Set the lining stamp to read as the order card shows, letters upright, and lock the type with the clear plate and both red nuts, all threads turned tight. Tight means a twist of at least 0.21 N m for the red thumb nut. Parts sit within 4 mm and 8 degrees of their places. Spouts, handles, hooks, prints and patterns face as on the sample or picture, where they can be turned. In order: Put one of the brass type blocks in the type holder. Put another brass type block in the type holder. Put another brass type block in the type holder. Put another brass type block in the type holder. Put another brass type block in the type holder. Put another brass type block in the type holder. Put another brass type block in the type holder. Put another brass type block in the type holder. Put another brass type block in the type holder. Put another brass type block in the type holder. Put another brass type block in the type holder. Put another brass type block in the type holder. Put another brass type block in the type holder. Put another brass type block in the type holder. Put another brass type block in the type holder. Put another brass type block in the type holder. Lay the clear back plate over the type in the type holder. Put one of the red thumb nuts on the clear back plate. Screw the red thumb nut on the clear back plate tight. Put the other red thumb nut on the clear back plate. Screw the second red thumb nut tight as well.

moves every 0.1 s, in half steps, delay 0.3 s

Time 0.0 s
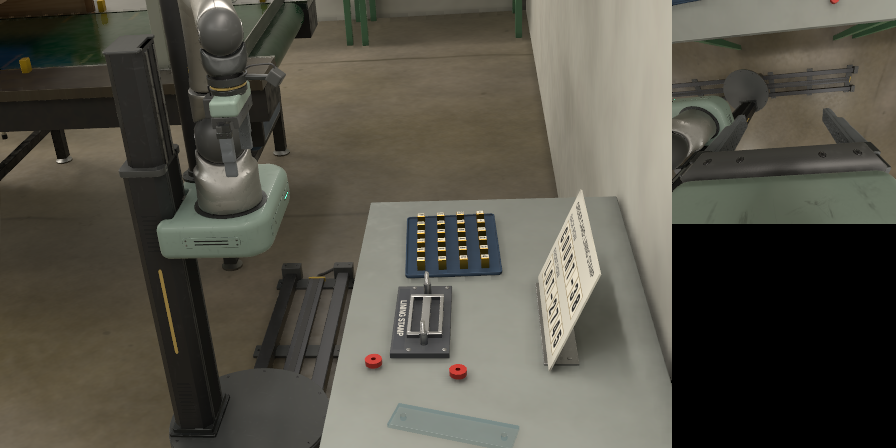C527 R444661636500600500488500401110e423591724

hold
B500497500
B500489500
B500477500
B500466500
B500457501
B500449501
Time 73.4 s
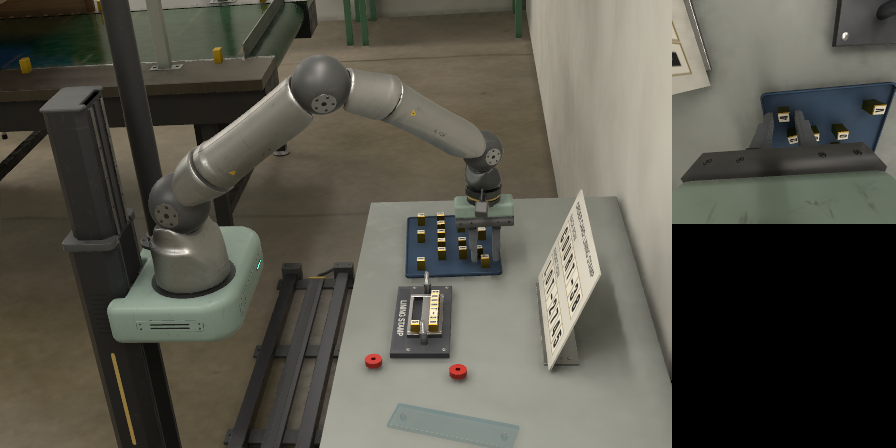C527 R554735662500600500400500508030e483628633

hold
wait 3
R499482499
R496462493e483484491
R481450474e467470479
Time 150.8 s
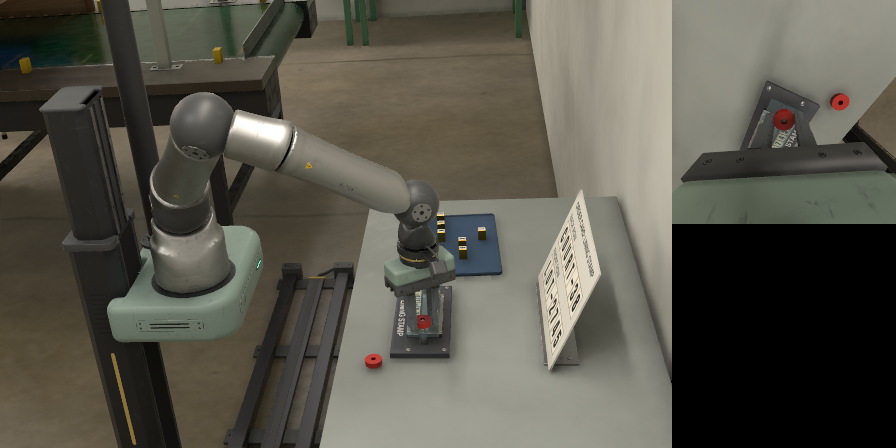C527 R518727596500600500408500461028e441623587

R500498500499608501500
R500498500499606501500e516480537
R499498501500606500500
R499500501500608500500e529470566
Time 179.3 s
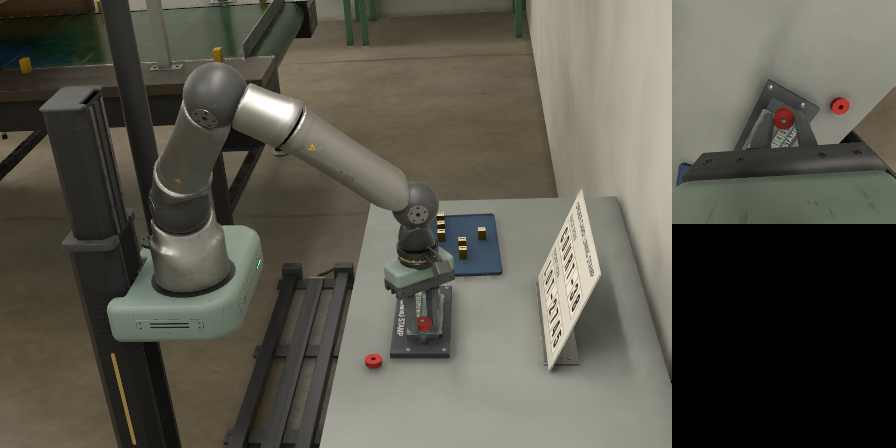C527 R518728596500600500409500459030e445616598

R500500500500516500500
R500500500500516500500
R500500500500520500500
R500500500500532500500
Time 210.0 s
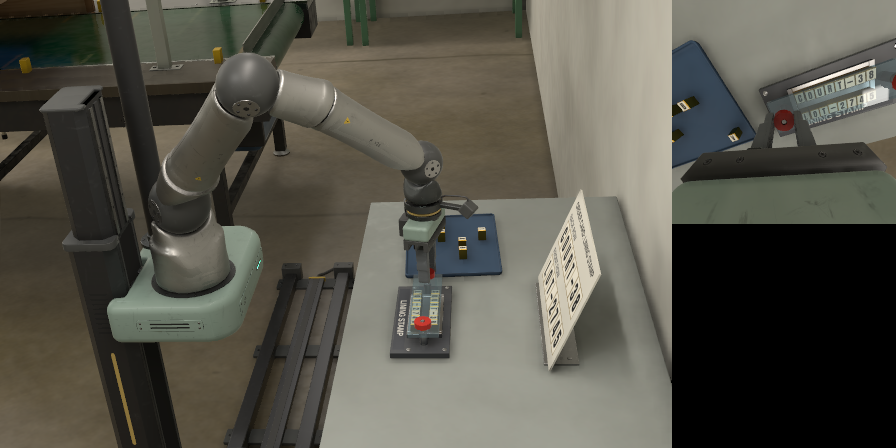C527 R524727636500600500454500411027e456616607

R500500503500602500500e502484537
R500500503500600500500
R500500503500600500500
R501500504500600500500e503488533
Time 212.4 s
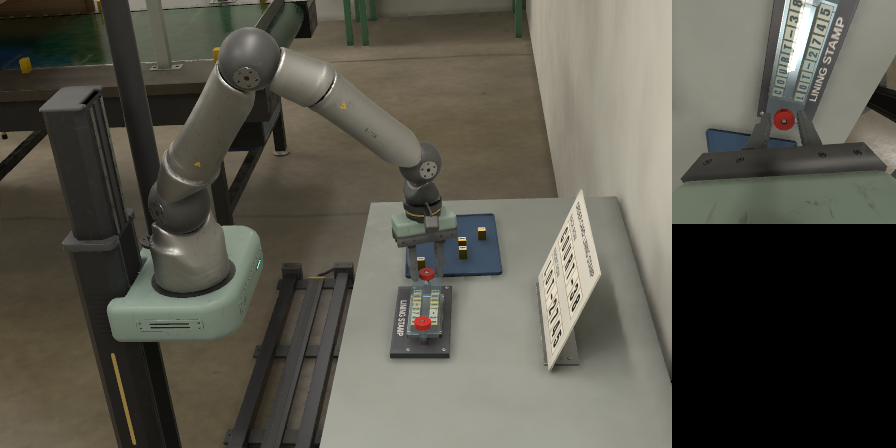C527 R524727636500600500404500471037e457610618

R500500500499394501500
R501502499500392500500
R500500500500392500500e498530455
R500500500500394500500
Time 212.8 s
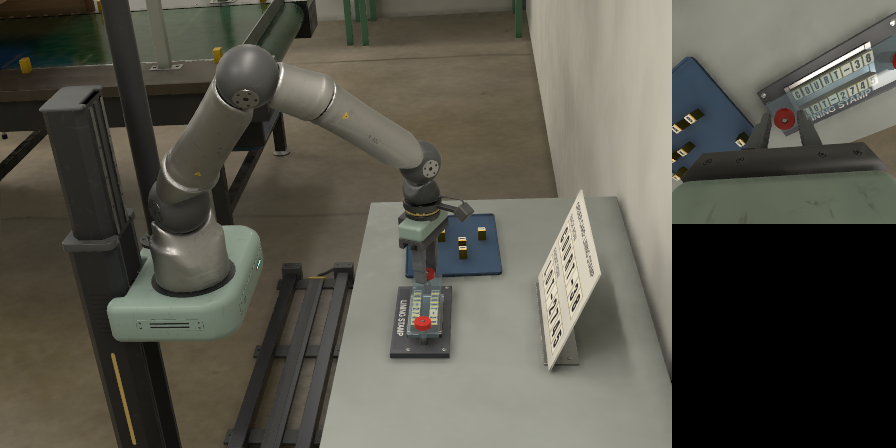C527 R523727636500600500457500410037e456615608

R500502500500394500500
R500502500500392500500e500538459
R500500500500392500500
R500500500500394500500e501540463
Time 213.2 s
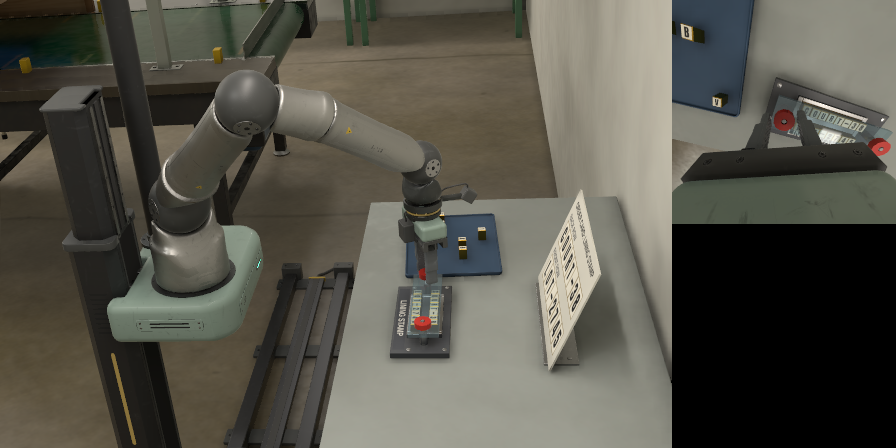C527 R524727636500600500528499404037e456621598

R500500500500394500500
R500500500500392500500e502542468
R500500500499392499500
R500502500499392499500e502540473
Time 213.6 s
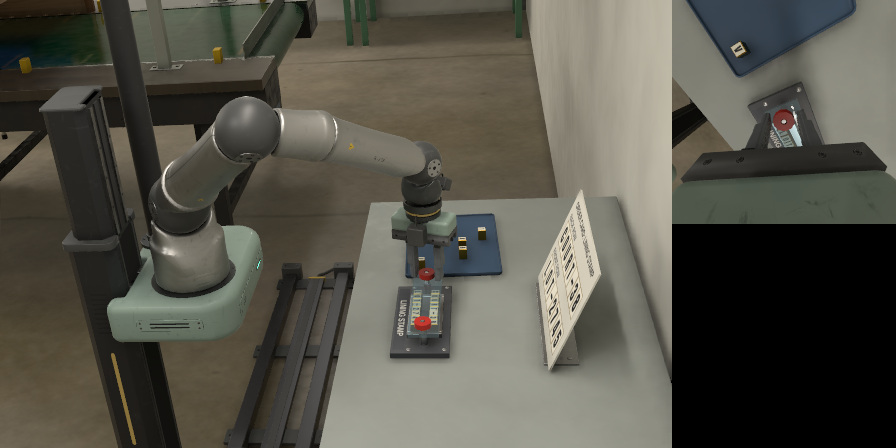C527 R524727636501600500594500465037e456630590

R499502501500400500500
R500500500500440500500
R500500500500480500500
R500500500
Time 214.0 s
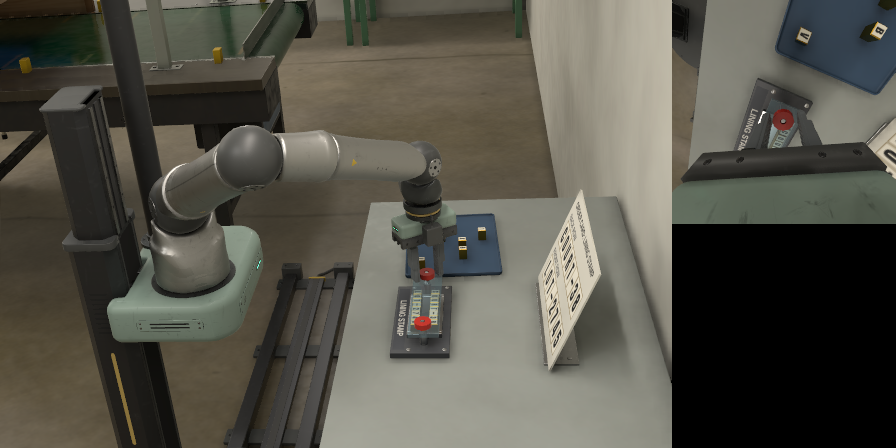C527 R524727636501600500593499537037e456639583

hold
R500500500500508500463
R500500500500544500500e501488507
R500500500500580500500
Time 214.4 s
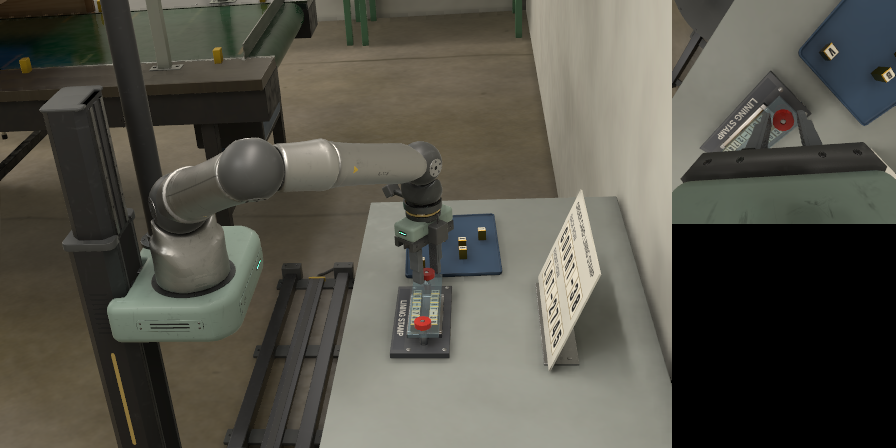C527 R524727636501600501572499569037e456641581

R501500501500596500500e499466523
R501500501500600500500
R501500501500600500500e499464528
R501500501500600500500
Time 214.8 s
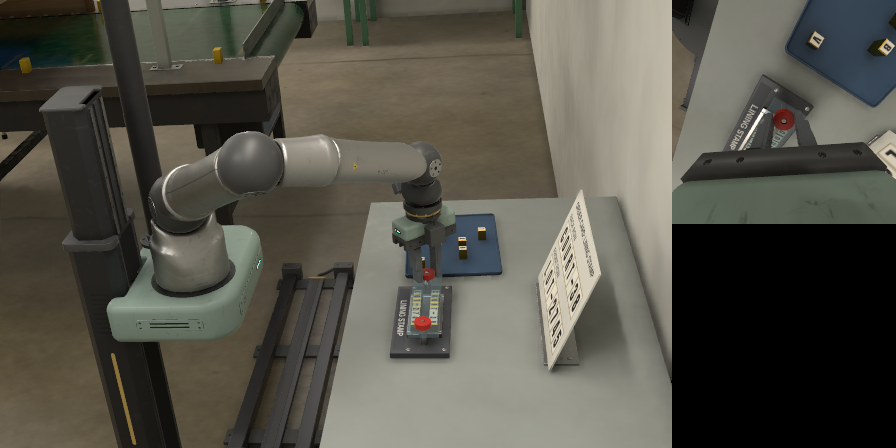C527 R524727636500600500591499542029e456638583

R501500501500600500500e499466531
R501500501500600500500
R501500501500600500500
R501500501500600500500e500468535
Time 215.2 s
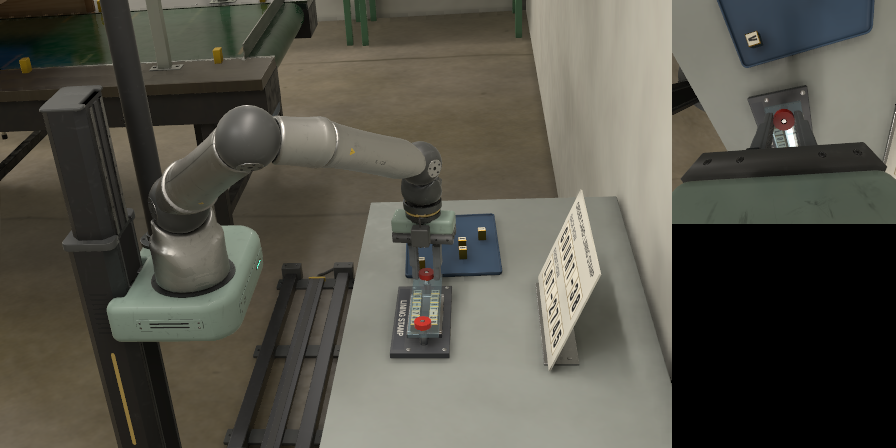C527 R523728636500600500594500467029e456630590

R501498501500598500500
R501498501500598500500
R501498501500600500500e502472537
R501498501500600500500
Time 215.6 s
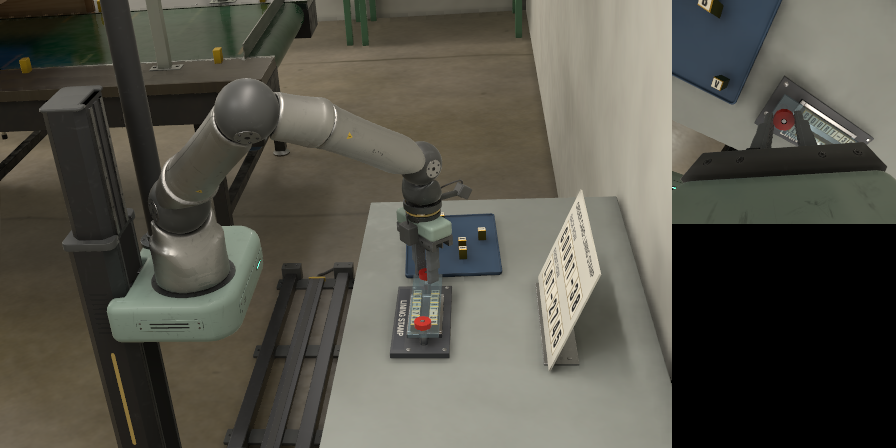C527 R523728636500600500544500410029e456623597

R501498501500600500500
R501498501500600500500e500478538
R501498501500600500500
R501498501500600500500
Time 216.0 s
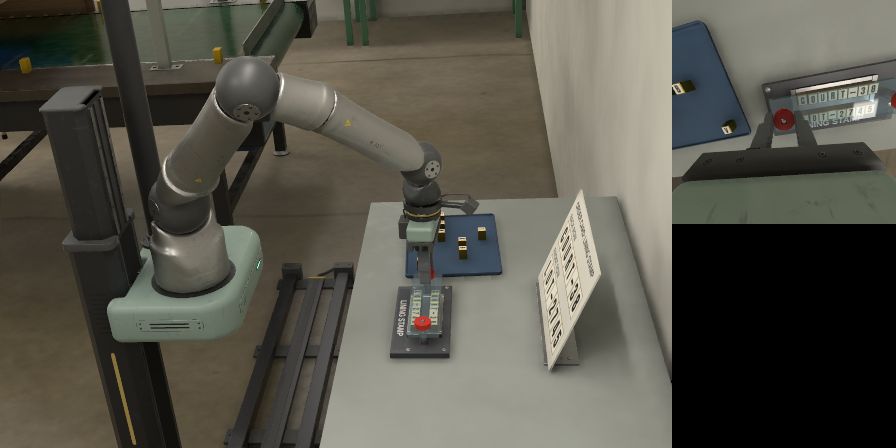C527 R523728636500600500479500402029e456616606

R501498501499598499500e503482535
R501498501499598499500
R501498501500600500500
R501498501500600500500
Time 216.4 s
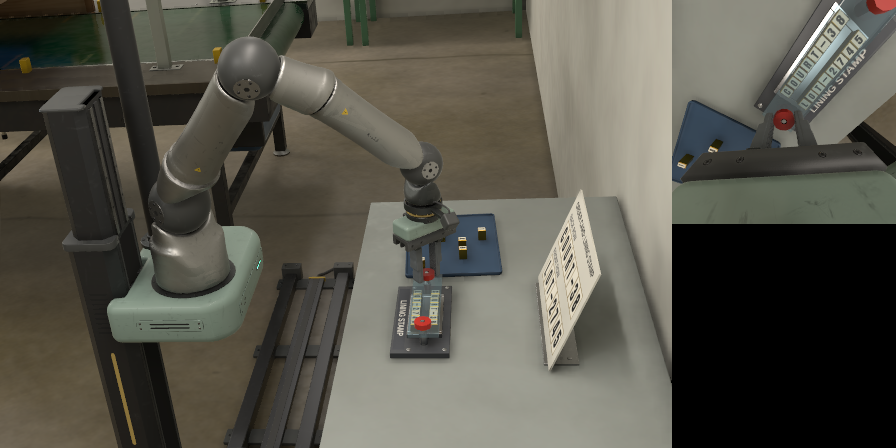C527 R523728636500600500411500454029e457611615

R501498501500600500500e501490530
R501498501500600500500
R501498501500598500500
R501498501500592500500
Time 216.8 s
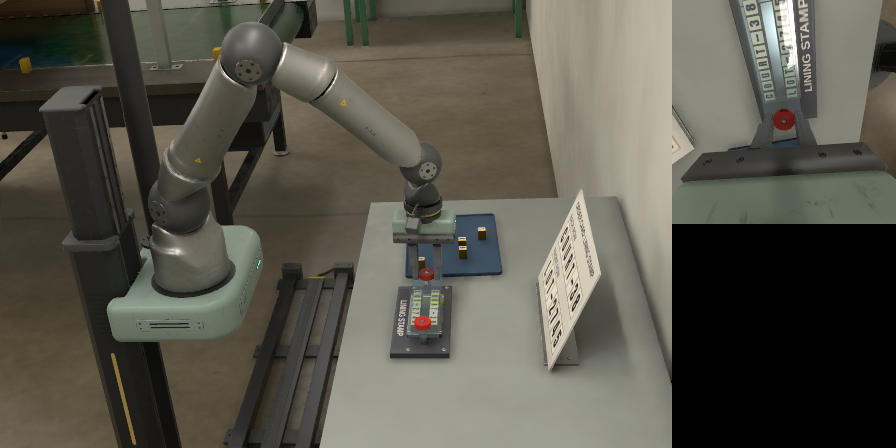C527 R524728636500600500404500528029e458608623

R501498501500558500500
hold
hold
R500498500500498500510
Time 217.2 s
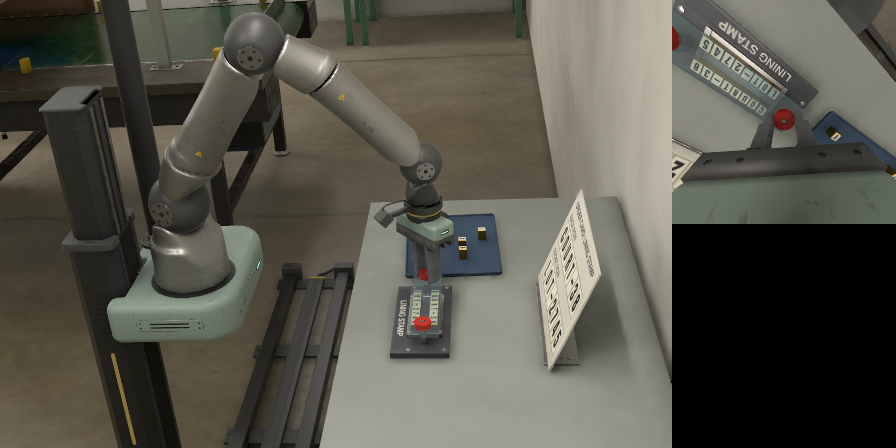C527 R524728636500600500448500586029e459606630

R500500500500490500508
R499500501500452500500
R497502500500412500500
R499502499500396500500
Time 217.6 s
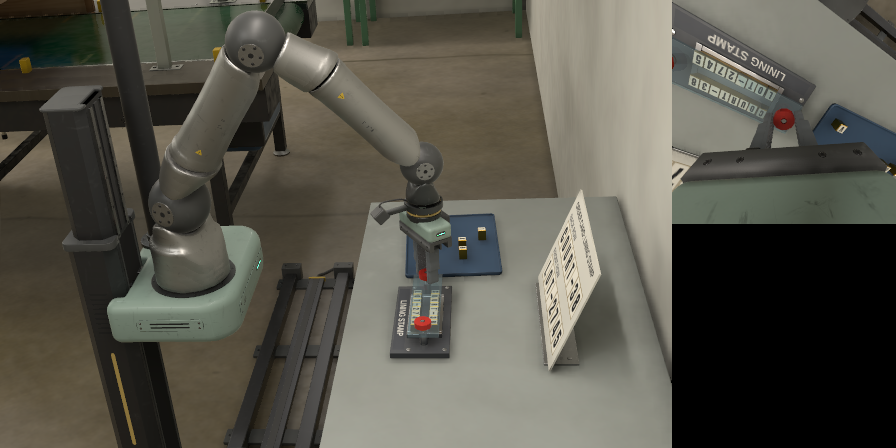C527 R524728636500600500456500590029e459606631

R500500500500392500500e497510462
R500500500500392500500
R499500499500394500500
R500500500500394500500e495516460
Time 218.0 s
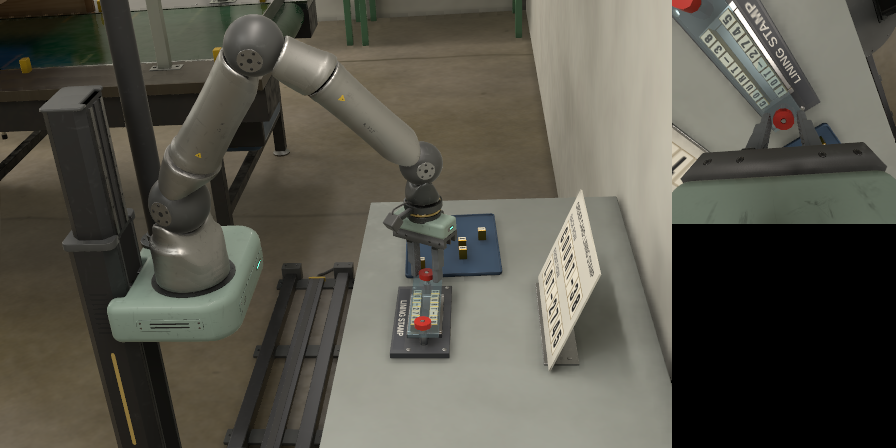C527 R524728636500600500420500560037e458607627

R500500500500394500500
R500500500500394500500
R499500501500392500500e500522456
R500502500500392500500
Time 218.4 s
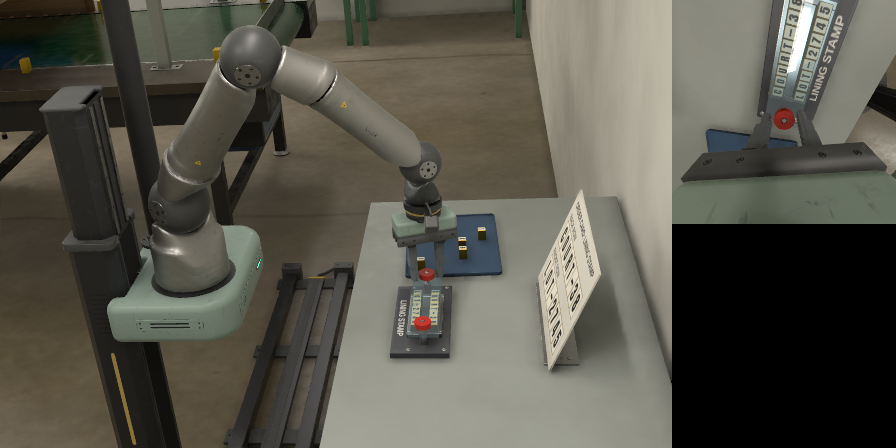C527 R524728636500600500404500471037e457610618

R501502499500394500500
R501500501499394501500e500530456
R500500500499394501500
R499500499500394500500
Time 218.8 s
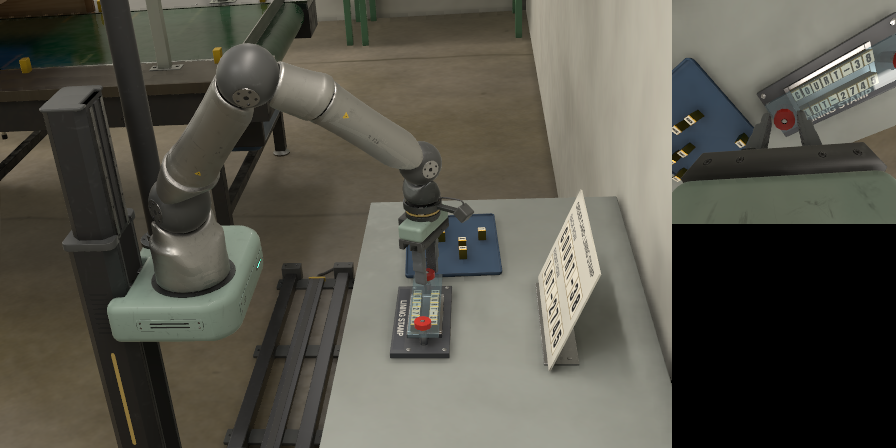C527 R524728636501600500457500410037e456614609

R500500500500394500500e497534456
R500500500500394500500
R500500500500392500500
R499500501500392500500e502540462
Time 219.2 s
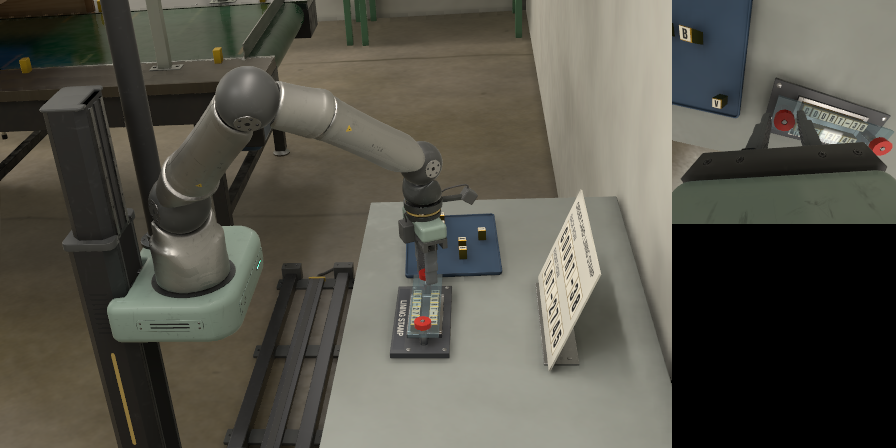C527 R524728636501600500537499407037e456620600

R500502500500394500500
R501502499500394500500e504542466
R500500503500392500500
R500500500500394500500e502540473
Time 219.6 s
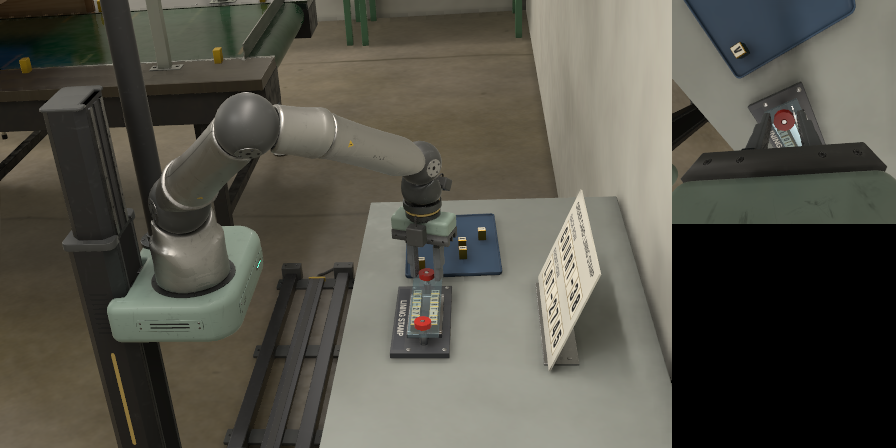C527 R524728636501600500593499465037e456629591

R500500500500402500500
R500500500500438500500
hold
hold
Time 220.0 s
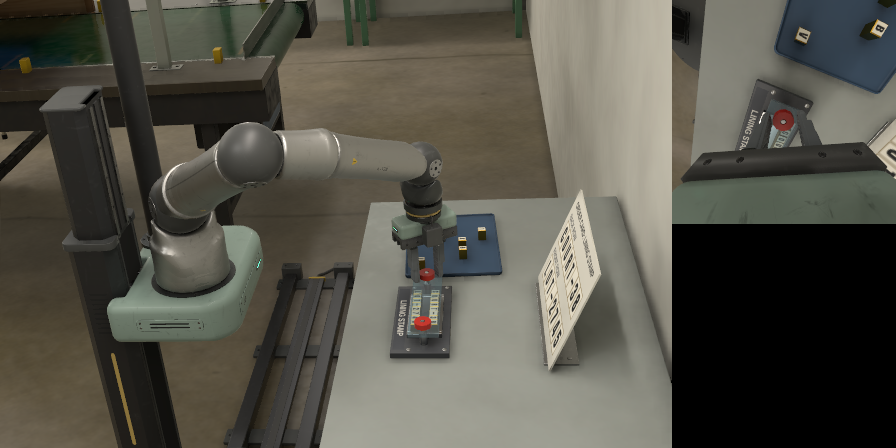C527 R524728636500600500590500544037e456638584

hold
R500500500500546500463e500486508
R500500500500592500500
R501500501500606500500e499462525
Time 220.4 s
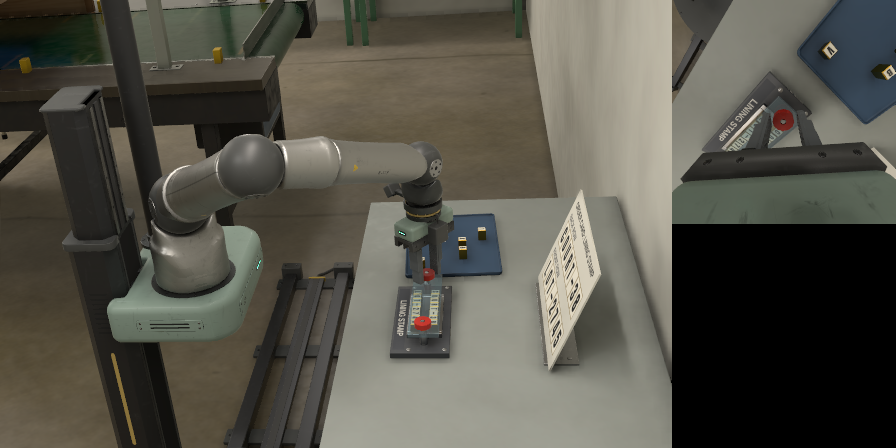C527 R524728636500600500574500567037e456640582

R501500501500608500500
R501500501500608500500e499462531
R501500501500608500500
R501500501500608500500e500464535
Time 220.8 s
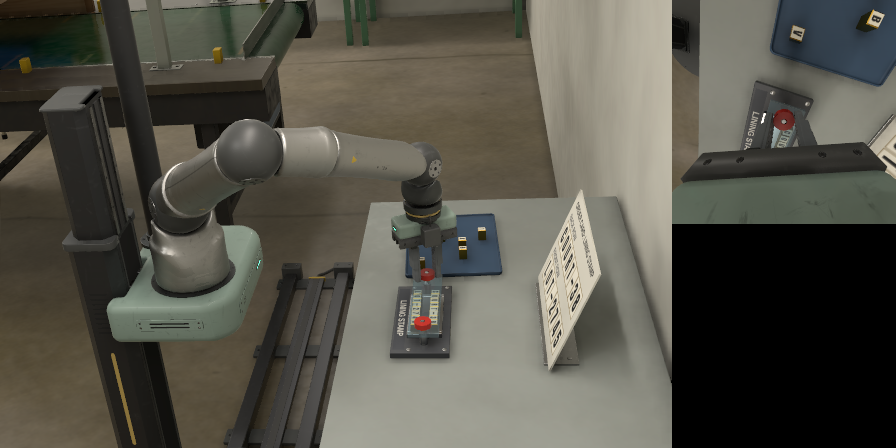C527 R524728636500600500598500518029e456635586

R500500500500608500500
R500500500500608500500e499464540
R500500500500608500500
R499498501500608500500e500466541
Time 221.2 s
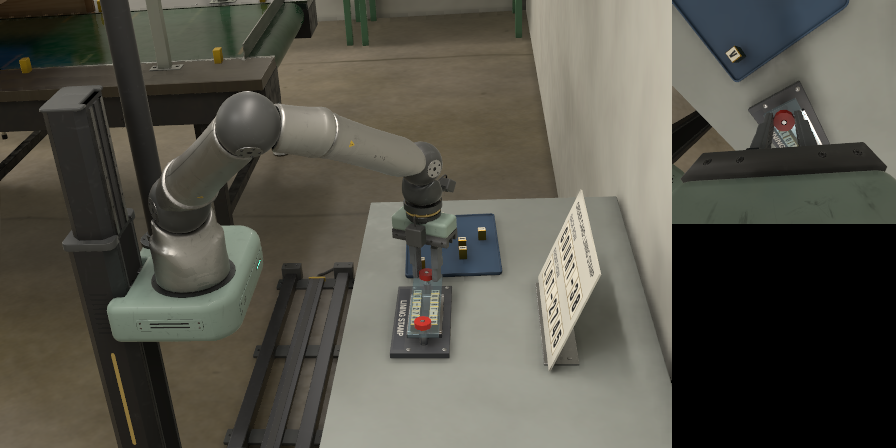C527 R524728636500600500586500449029e456626593

R499498501500608500500
R499498501500608500500e502472542
R499498501500604500500
R499498501500580500500
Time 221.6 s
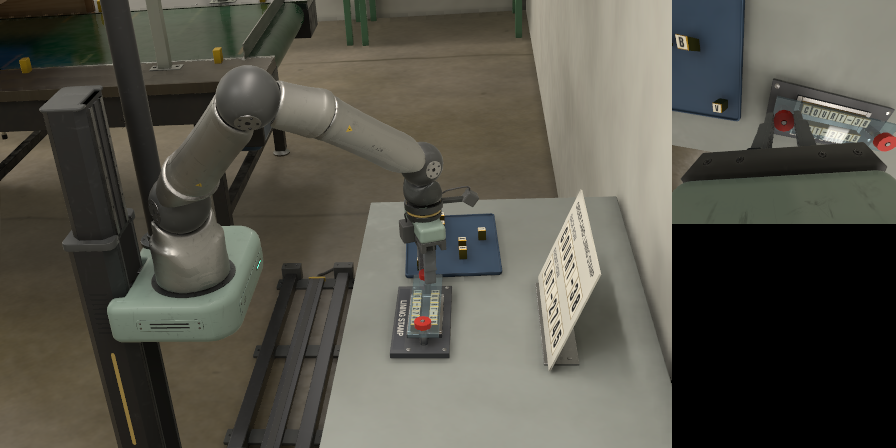C527 R524728636500600500520500402027e456619602

R499498501500552500500
R500498503500540500500e501494513
R500500500500490500500
hold
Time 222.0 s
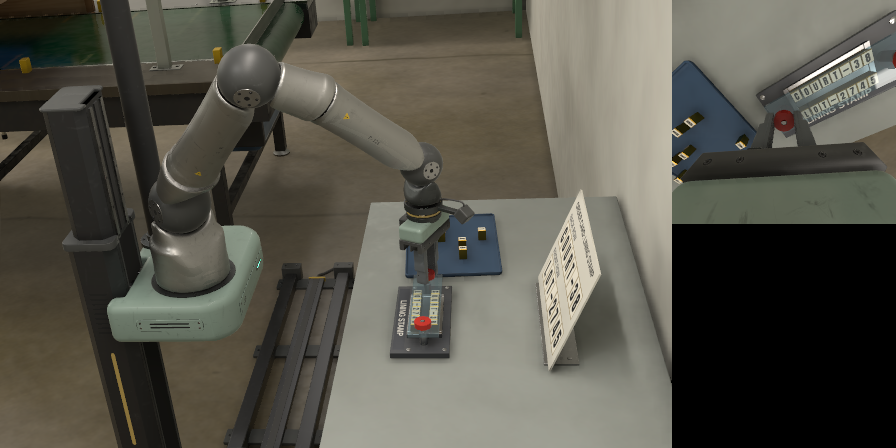C527 R524728636500600500442500419027e457613611

hold
hold
hold
R500500500500518500500
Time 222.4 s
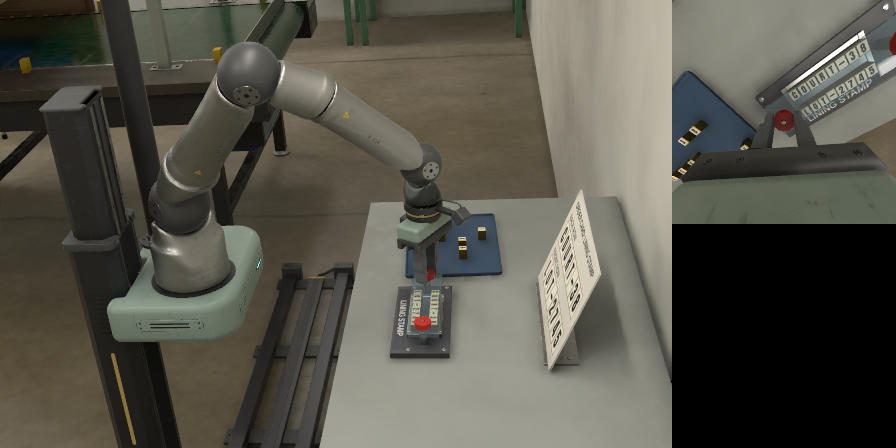C527 R524728636500600500438500422027e457613611

R500500500500538500500
R500500500500550500500
R500500500500550500500
R500500500500538500500
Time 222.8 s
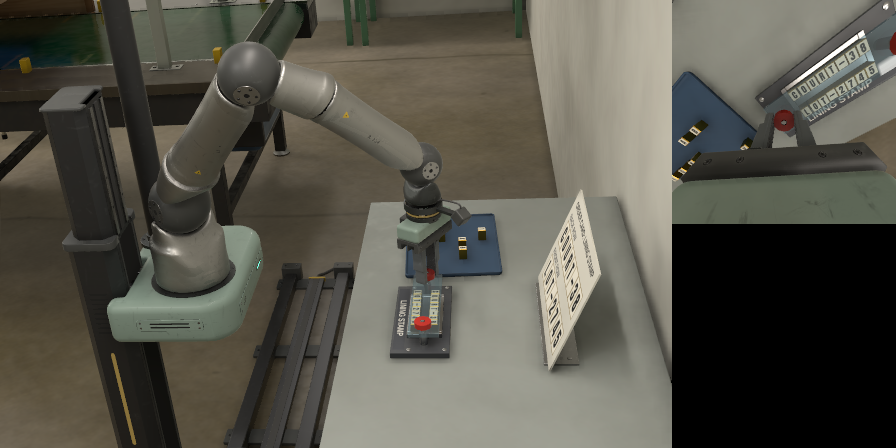C527 R524728636500600500435500424027e457613612

R500500500500526500500
R500500500500520500500
R500500500500518500500
R500500500500520500500
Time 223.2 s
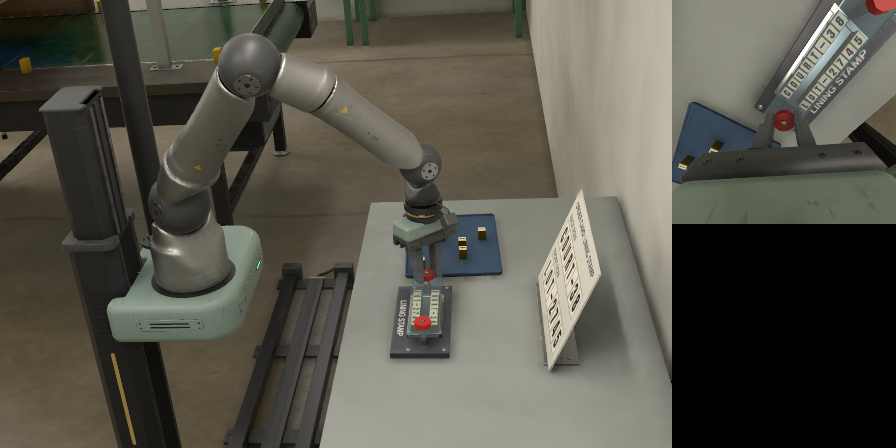C527 R524728636500600500416500446027e457611616

R500500500500520500500
R501500501500520500500
R501500501500520500500
R501500501500518500500
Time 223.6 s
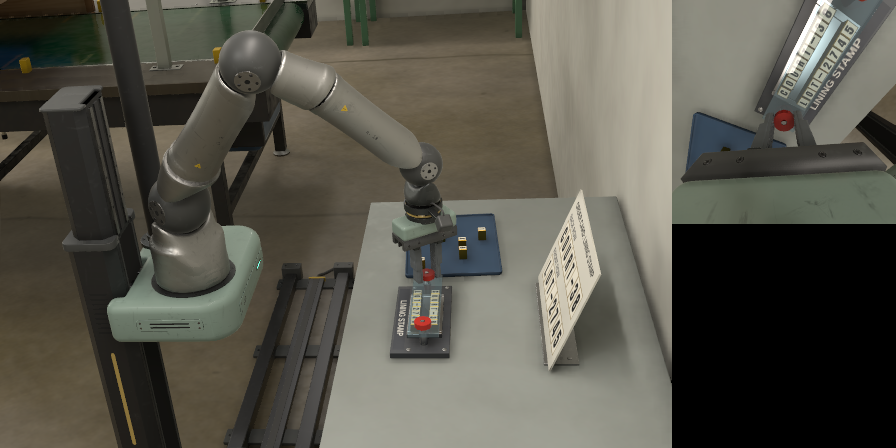C527 R524728636500600500409500459027e457610617

R500500500500518500500
R501500499501518499500e499500499
R500500500500520500500
R501500501500532500500
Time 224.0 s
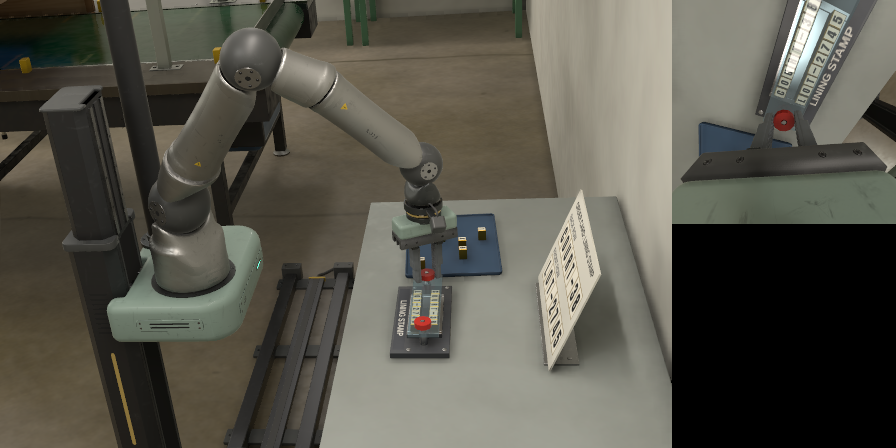C527 R524728636500600500405500469028e458610619

R501500501500544500500
R503500500500548500500
R503500500499546499500
R501500501499534499500e498496507
